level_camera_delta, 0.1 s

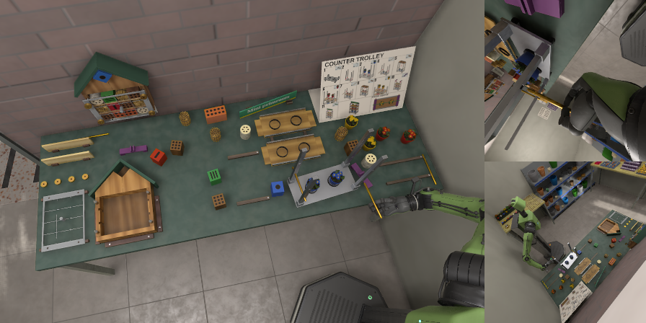R 496 1228 334, -89 -46 -9, -44 89 -14, 0, tips 18 37 106, 19 54 108, 7 43 71, -10 35 64. Base. Camera 1381, -1 92 38, 100 1 0

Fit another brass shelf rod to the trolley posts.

R499500503500501502500t501503498i501497498m500500500r500500500 B500500500
